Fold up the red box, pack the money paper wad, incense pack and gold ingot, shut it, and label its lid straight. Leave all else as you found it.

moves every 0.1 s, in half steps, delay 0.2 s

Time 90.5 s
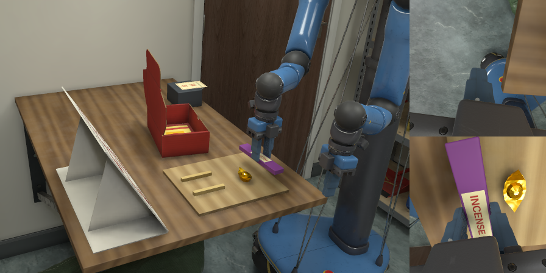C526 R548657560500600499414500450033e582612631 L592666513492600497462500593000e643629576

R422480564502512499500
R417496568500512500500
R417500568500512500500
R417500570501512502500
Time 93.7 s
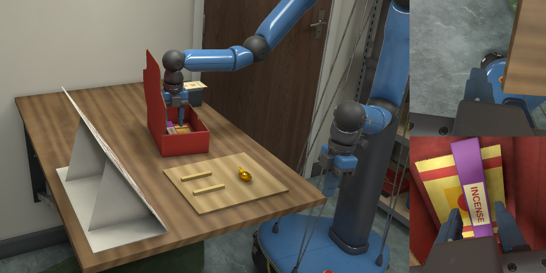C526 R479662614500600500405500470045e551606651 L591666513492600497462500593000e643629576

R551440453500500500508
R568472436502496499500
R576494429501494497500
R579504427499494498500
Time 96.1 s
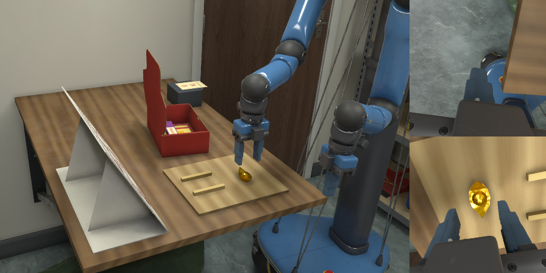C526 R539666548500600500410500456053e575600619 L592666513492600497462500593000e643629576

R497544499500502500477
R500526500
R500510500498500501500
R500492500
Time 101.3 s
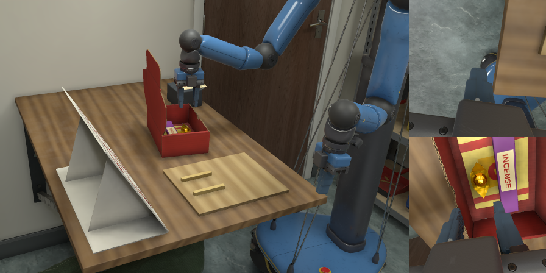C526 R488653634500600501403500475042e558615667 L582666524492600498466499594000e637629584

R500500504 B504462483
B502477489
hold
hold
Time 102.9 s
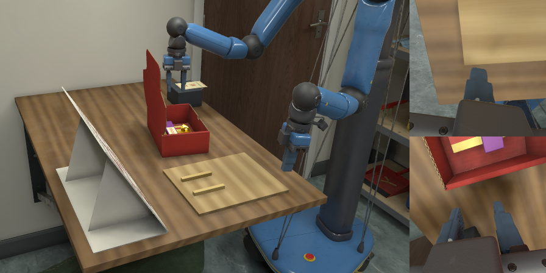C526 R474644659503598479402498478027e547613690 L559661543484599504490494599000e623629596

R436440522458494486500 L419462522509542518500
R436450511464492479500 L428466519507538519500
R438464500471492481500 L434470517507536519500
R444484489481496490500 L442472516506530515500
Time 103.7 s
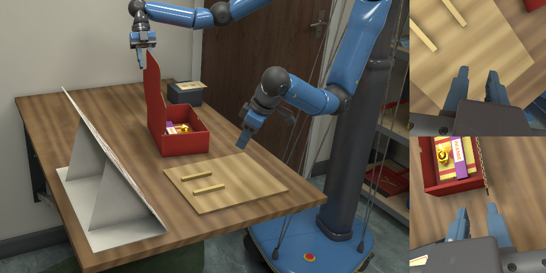C526 R449631659520579443404504472026e517582699 L531648551470592525541488590026e606624583

R499502496 L412458523509546518500
R499502498 L409458526511548517500
L409456526513550517500
L409456524512550515500
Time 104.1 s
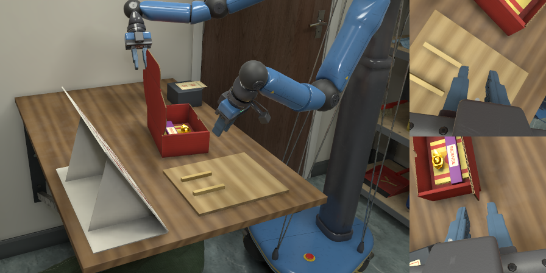C526 R448631658520579443404503472026e516578699 L510638557472585545574490566026e591616575

L415466519511546513500
L424476514509540512500
L429482510507534512500
L429490504502520510500
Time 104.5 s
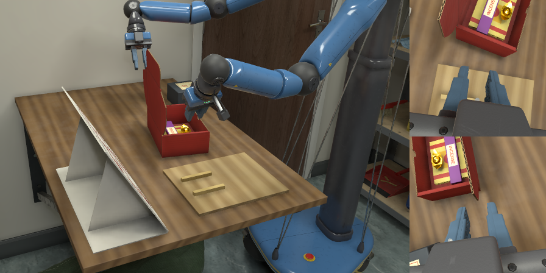C526 R447631658519580443404503472026e516579699 L491631561482578560593493536026e572599567

L428500497494506507500
L437506496491500504500
L463504497
hold
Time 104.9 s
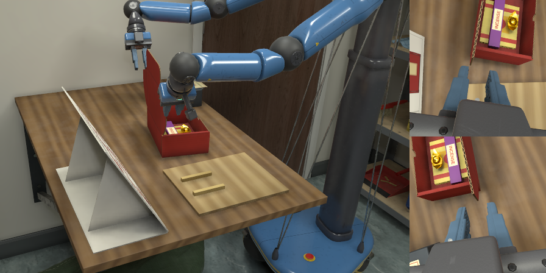C526 R447631658519580443404503472026e516579699 L478631561483579560595498530026e558579564

L500502496
hold
hold
R511520472493498503500 L505520519504500505500
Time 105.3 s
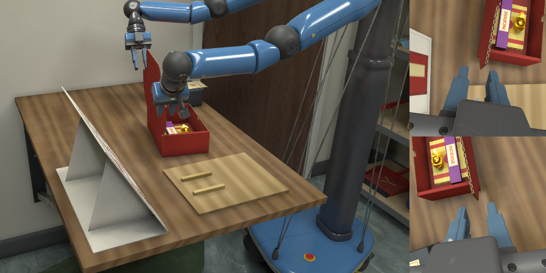C526 R448631658519580443404503472026e516579699 L477631561483579559595498530026e557577564

R521538447487494505490 L508538538507500506490
R518536452 L503538537506500504500
R508522471501500502474 L497522525501500504474
R505512485 L497514516
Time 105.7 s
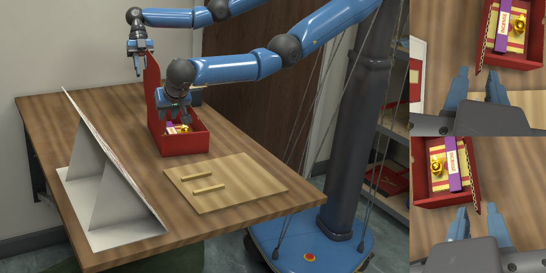C526 R451638650519577439405500470026e518582696 L477638567480577561595501530015e560584567

R502504495501502502500 L499506509500496500500
R506502500498516501500 L505504507500484500500
R513502501497530499500 L510504509500472500500
R520502503497536499500 L515504511500464500500
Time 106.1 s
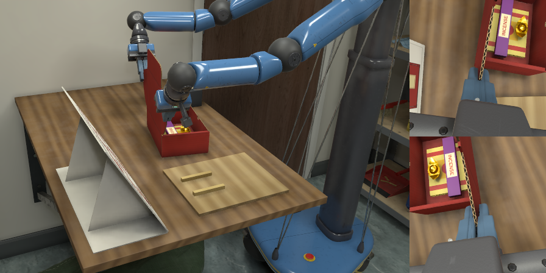C526 R451639649516577438403499474006e521588695 L477639568477577560594501535002e563589569

R523502500497542499500 L518504514500456500500
R527502498497550499500 L520504518501450497500
R528502496498552501500 L520504520501446497500
R528502494500552500500 L519504523499446498500
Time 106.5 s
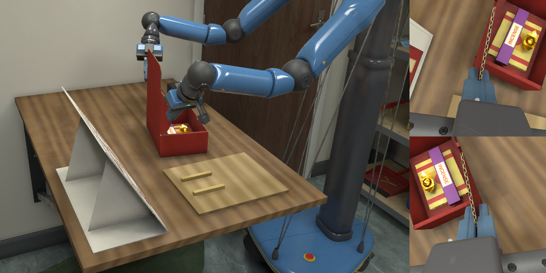C526 R457639649491576436401499512006e537607698 L482639571456576547574501567002e576607577

R526502490499552498500 L516504524501448497500
R525502486499554498500 L511504524501448497500
R524502484500554500500 L509504524500448500500
R523504483499552503500 L510506526501448502500
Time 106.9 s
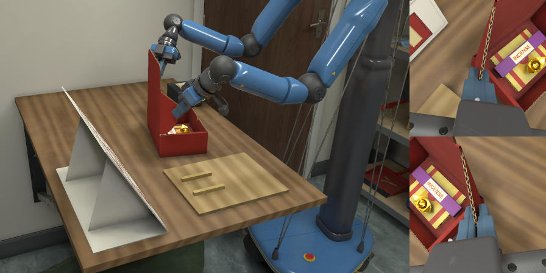C526 R462639648466576445414499551006e554618697 L485639576440576526541501591002e590618587

R523506483496552506500 L510508526500448504500
R525508482494552507500 L511510528498448507500
R524508480495552508500 L509510529499448509500
R522510479493552509500 L506510528502446510500
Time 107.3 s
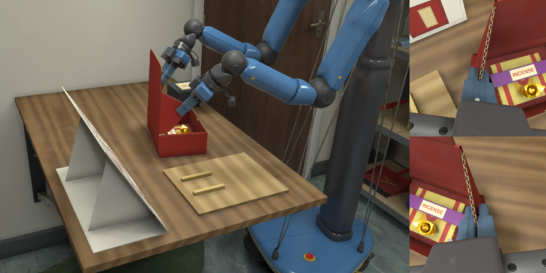C526 R467640645446573458437498578006e569624695 L487640581432573503506502600002e601624596

R517510478490552508500 L502510527502448510500
R516510479491550510500 L501510525502452512500
R520518490489530521500 L511518517496470523500
R525528503486510535500 L521526509489490534500
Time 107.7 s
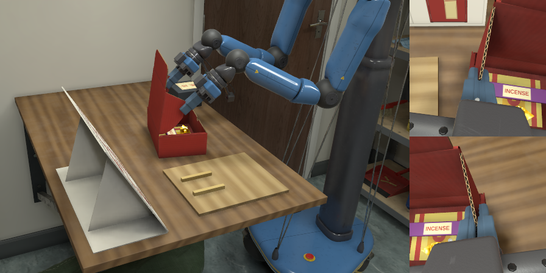C526 R472641640426564480475501597006e578626693 L488642588428564473464498593002e606626603

R527532509486502542500 L528530506485500540500
R526534512488500541500 L528530506484500538500
R519532510491498538500 L520528503485502534500
R512530510494494534500 L513526499483506530500
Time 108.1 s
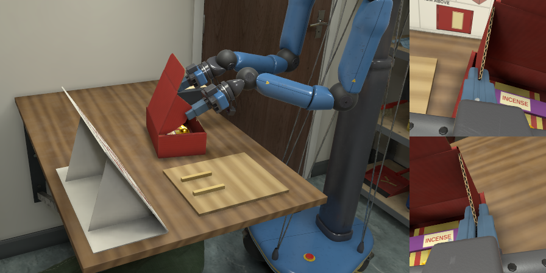C526 R477648641410536476475503597006e592629702 L494648589413537468464496593002e623629603

R509526507495494527500 L511524500486506525500
R508518503497496516500 L507516502492502514500
L503504501497500503500
hold
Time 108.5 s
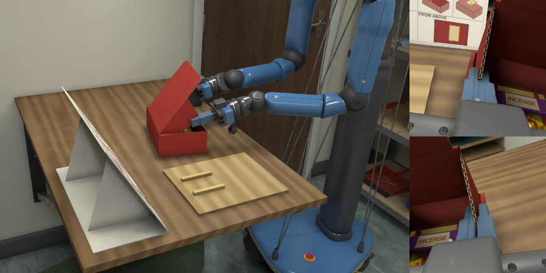C526 R479652642406520471471502596006e598629706 L496652589407520469468498595002e630629603

R501504502502500499500
R501504502
hold
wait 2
L500500500499500498513
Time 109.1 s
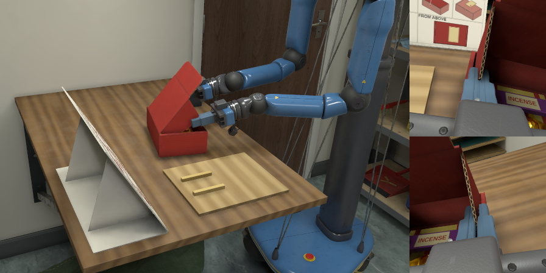C526 R479652642406520471471501596006e598629706 L496652589407520469468499595002e630629603

hold
hold
hold
hold
hold
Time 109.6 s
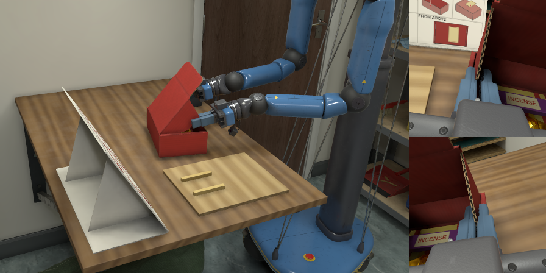C526 R479652642406520471471501596006e598629706 L496652589407520469468499595015e630629603

L502500499500502496500
L505500496503506490500
L520498501506506483500
L544496509507504474500
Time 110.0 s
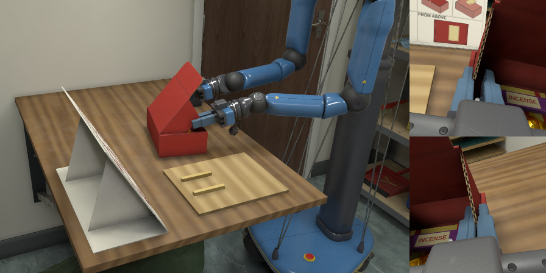C526 R479652642406520471471501596006e598629706 L496652589407524471470499596015e630629603

L549498501502508471500
L530496472488516475500
L512496448479522478500
R499502503 L499478447473528478500
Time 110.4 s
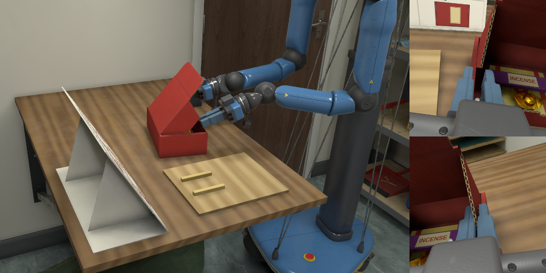C526 R479652642406520471471501596006e598629706 L505651586412543479480508598015e636629603

L482444458467534476500
L469420473464538473500
L463412486463538471500
L460410491463538469535
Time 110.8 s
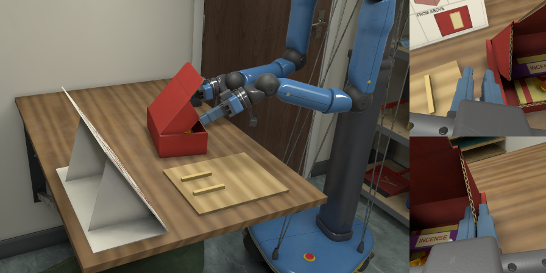C526 R479652642406520471471501596006e598629706 L502641578416553488505530595015e627629602

L461410498463538469500
L461422517463538469500
L463442548463538471500
L466462575463538471500
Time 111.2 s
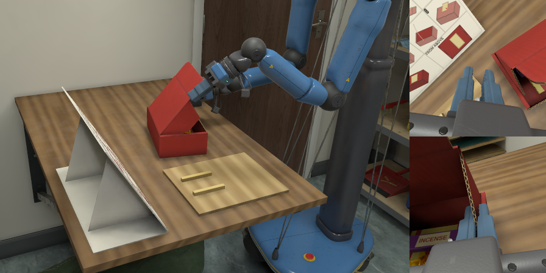C526 R479652642406520471471501596006e598629706 L492620579429570494544551573022e601624597

L472480590463538469500
L475490597463538469500
L477494597463538471500
L478494594470532477500
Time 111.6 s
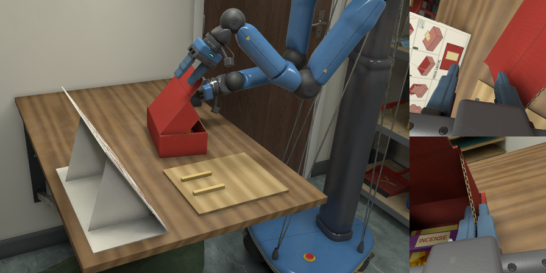C526 R479652642406520471471501596006e598629706 L487616597443582491571555545050e584617603

L476494595482520486500
L485498578493510492516
L507508542
L521520516501500497524
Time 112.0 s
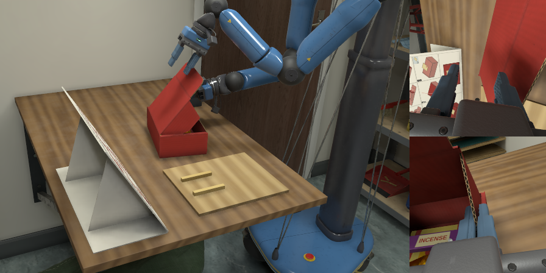C526 R479652642406520471471501596006e598629706 L482615618452587487584550522050e575610613

L523528504502500495500
L518536502502500493524
L513546501503500490500
L511558500503500490500
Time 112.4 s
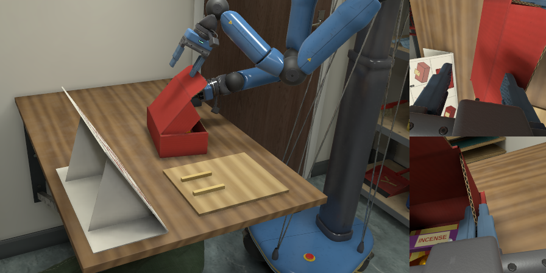C526 R479653643406520471471501596006e598629706 L487621619455589488585546523078e578613613

L508566499502500489500
L504564499503500486488
L492554495503500486500
L483544494503500486474
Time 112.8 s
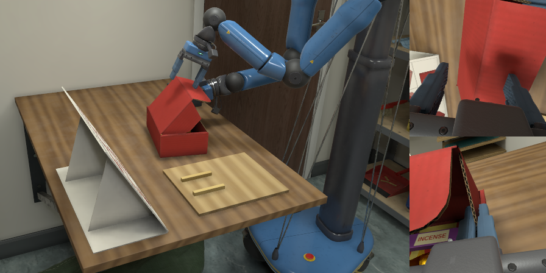C526 R479653643406520471471501596006e598629706 L487634619463593490589538525078e580614612

L480534493502500489500
L480520493502500495470
L483510494502500499500
L488504496
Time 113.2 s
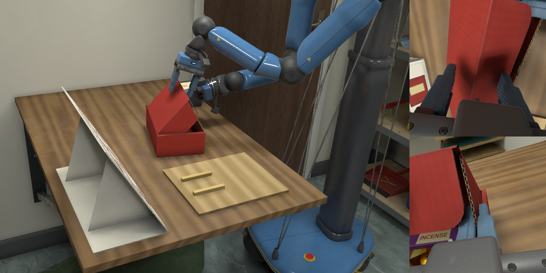C526 R478653643406521473472501596006e597629706 L483640618471595492592531525043e575611611

hold
L497500497
hold
hold
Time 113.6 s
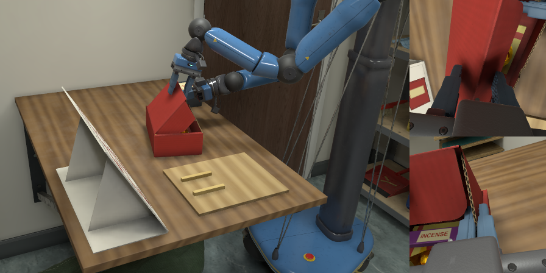C526 R478653643406521472472501596006e597629706 L483640618471595492592530525043e574610611

R500500500500500500500
hold
hold
hold
R503500501500498500510 L497500499498498501496
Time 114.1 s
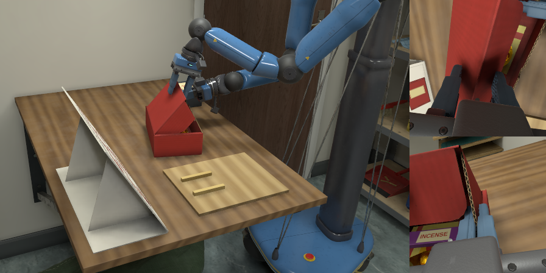C526 R478653643406522473473500596006e597629706 L482640618471595492592530525043e574610611

R503500501500498500509
L499502498501500502500
hold
hold
R502500499
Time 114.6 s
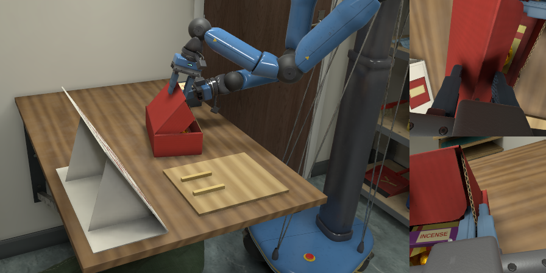C526 R478652643406522473472500596015e597629706 L482640618470595492592531525040e575610611

R504500499
R515498501500504496500
R532496505501508487500
R548496509506506476500
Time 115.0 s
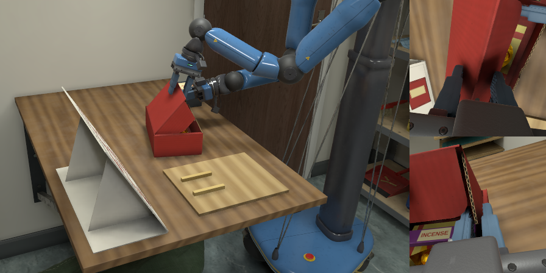C526 R479653643406522473472501596015e598629707 L482640618470595492592531525040e575610611

R553496522507500474500 L502504499499500503500
R539490552504498483500 L507510502497500510500
R515486567502500489485 L515518505494498519500
R492486546503498473500 L519526506493498526500
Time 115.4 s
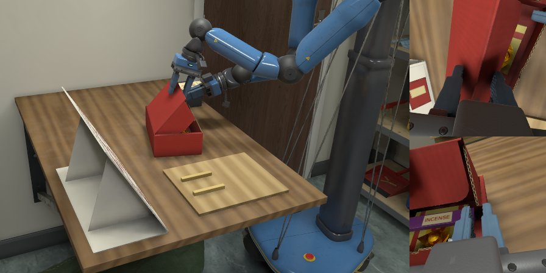C526 R490651649411538476475501597015e605629712 L483640618467594491591534524040e577612611

R478488515505496457500 L519528504494500528500
R472490500508494448500 L516530503492500529500
R470490499508494443500 L514534503491500531500
R470488501508494441500 L514536503491500533500
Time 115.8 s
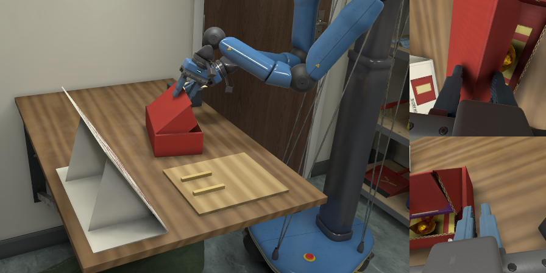C526 R487648655426563476473505596000e599629707 L487646619448584486581554522040e592621611

R471488502510492441500 L512532504494500528504
R472488504510494441500 L512522504500500504500
R470488505508496441500 L512514504507500478512
R469488503508494441500 L512512504511498466500
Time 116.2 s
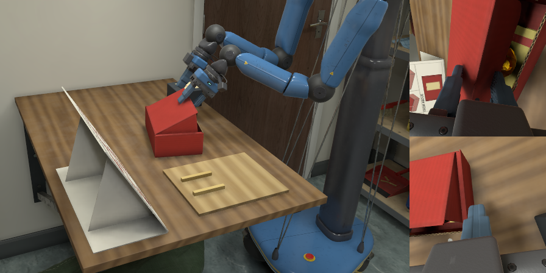C526 R481646655456587477471510595000e571625695 L490652620434573482571568519040e603625610

R472488504508494443500 L514512503511500462516
R484490504505496464500 L514512503511500462500
R496494501 L516514503511500462500
L514514503509500462500
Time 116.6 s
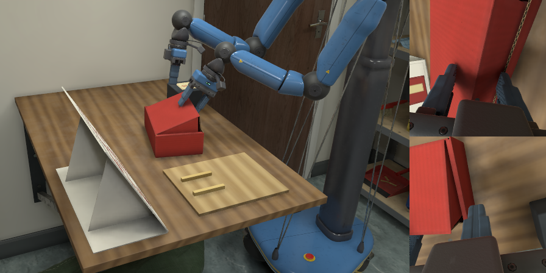C526 R475644656498598482473517595000e548613690 L493654621458590489587544524057e593621611

R502498499500500500500 L512514504509500462500
L510516503511500462500
L504516500510500464500
L502516499507500478500
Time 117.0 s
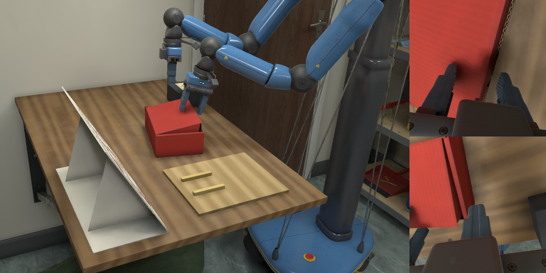C526 R475643656499598482473517595000e547613690 L495658622485599496595515526057e581615611

L502518499
L503516501
L502506499500500500468
L500464500
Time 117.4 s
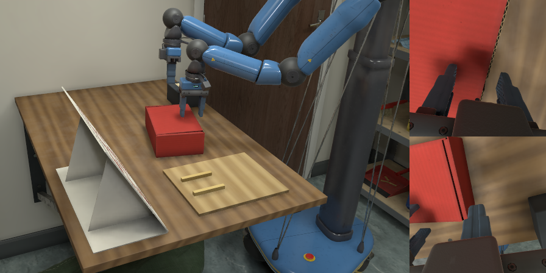C526 R475643656499598482473517595000e547613690 L495661622495600499596505526057e577612611

L500422500
L498434501
L500476500
hold
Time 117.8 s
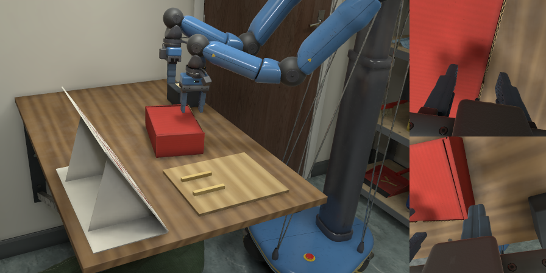C526 R475643656499598482473517595000e547613690 L496650622494600499596506526032e576611611

hold
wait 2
B499500497
B494500485
B487501468
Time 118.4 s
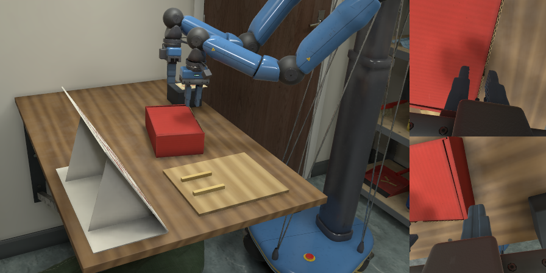C526 R475643657499598482473517595000e547613690 L496650622495600499596505526025e575611611

B480502453
B476502443
B474502437
B474502437
